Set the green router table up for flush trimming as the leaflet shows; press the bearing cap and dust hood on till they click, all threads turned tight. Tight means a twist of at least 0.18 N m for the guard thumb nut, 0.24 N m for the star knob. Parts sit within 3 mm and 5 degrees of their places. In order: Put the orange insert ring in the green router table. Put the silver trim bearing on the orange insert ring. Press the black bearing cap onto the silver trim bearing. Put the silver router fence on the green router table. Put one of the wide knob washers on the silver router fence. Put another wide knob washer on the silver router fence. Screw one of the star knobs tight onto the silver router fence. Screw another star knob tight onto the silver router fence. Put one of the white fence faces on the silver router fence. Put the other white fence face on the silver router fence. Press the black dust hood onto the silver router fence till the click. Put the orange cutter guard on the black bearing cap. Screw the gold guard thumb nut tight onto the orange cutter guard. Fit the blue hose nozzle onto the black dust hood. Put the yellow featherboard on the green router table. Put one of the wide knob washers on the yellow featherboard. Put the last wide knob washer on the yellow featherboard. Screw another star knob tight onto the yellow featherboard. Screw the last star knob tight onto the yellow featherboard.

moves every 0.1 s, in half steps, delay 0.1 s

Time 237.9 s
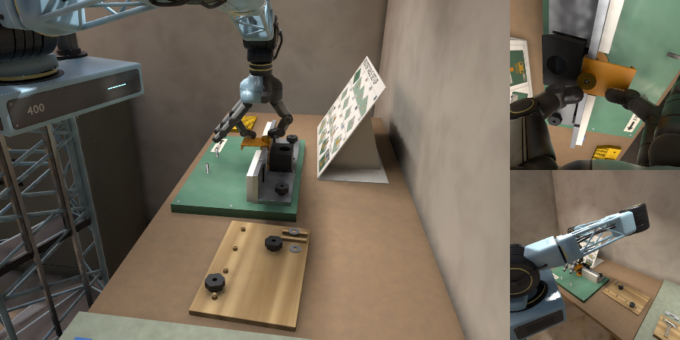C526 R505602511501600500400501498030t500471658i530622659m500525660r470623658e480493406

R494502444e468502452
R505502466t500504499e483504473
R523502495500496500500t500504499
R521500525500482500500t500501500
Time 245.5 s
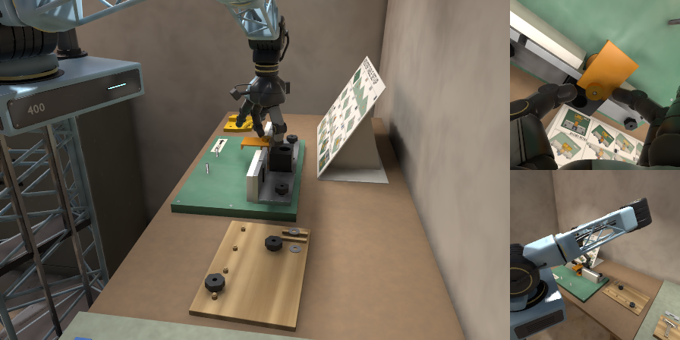C526 R509602508500600499459501591051t500461661i530624658m500536662r470623659e478488406

R501476516500494500500m500501500
R503474537500486500500m500499499r500504496e514496525
R506482563500474500500r500503497e531508547
R509490583500468500500e540514564
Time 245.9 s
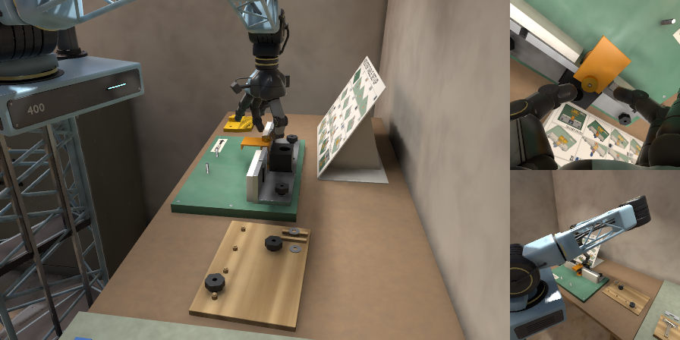C526 R509598511500600499455501589053t500461662i530625656m500537664r470621660e479486408

R509494590500464500500e543518573
R509498590500462500500r500503497e541518574
R509498590500462500500e538518574
R509500593503464500500r500503497e536520577
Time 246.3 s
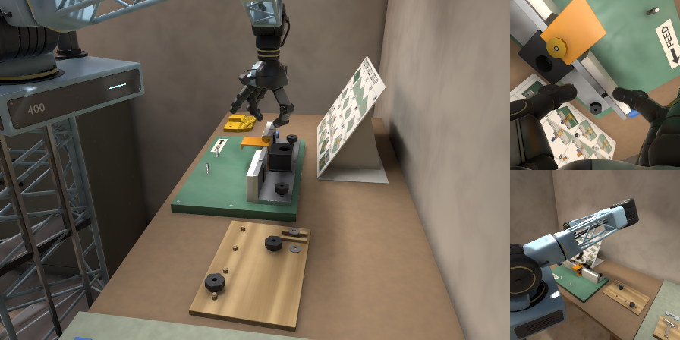C526 R510596530500600499433501574052t500461661i530625656m500537663r470620661e488490423

R509500593503464500500r500503497e531518577
R509506590501464498500r500503497e530524578
R509510590501462498500r500506494e528530581
R511520591501462498500e525532582
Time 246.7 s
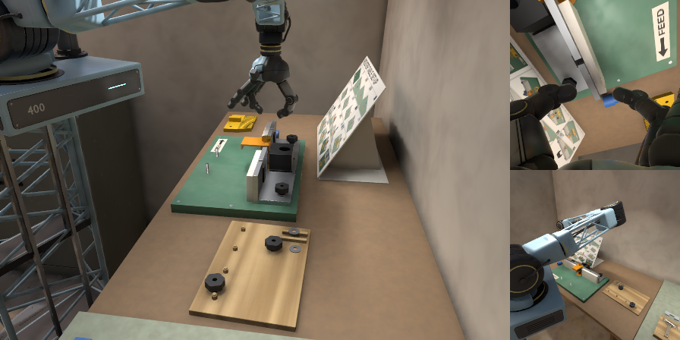C526 R512597549500600500416500554052t500461661i530625656m500537663r470618663e494494440

R509532590500464500500e524542584
R508550582500468500500
R507570569501472498500
R506574546502480497500e511550547
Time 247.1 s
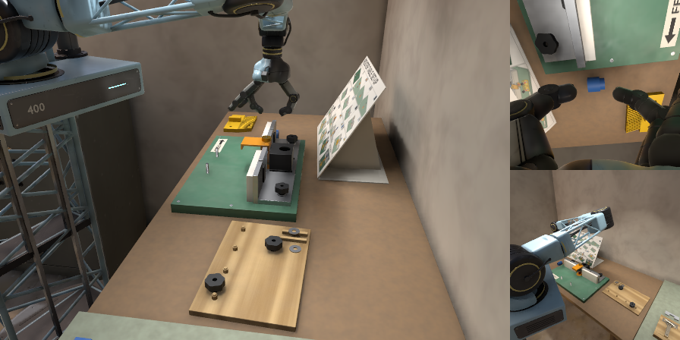C526 R514604568499600499404499530052t500461661i530625656m500537663r470619662e499503458

R502564524e507546525
R500544507503498500500e503526507
R500522500e501514498
Re501506496
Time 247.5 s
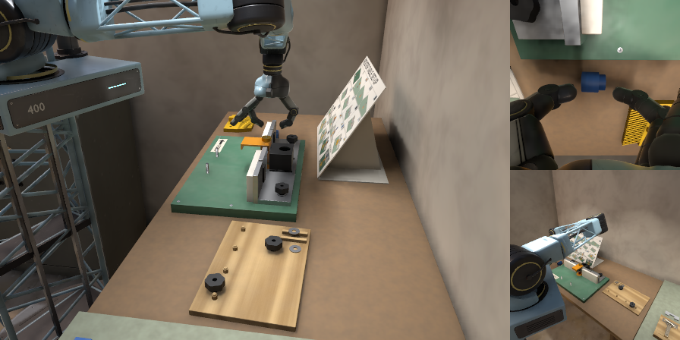C526 R514617575499600500402499520052t500461661i530625656m500537663r470619662e500512466

hold
hold
hold
R502512501498498499500
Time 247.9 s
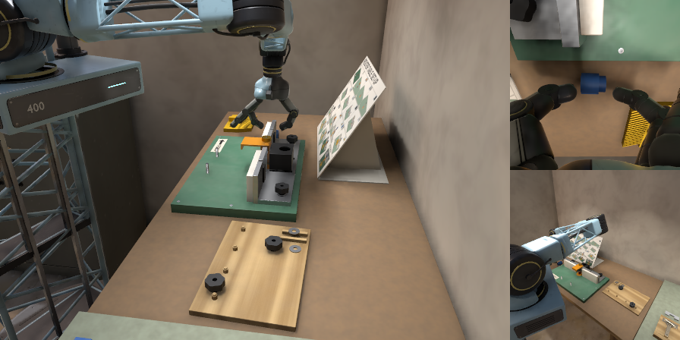C526 R514618575499600500402499520052t500461661i530625656m500537663r470619662e501512466

R502526504500496497500
R502536504
R502536501
R500530500e501522506
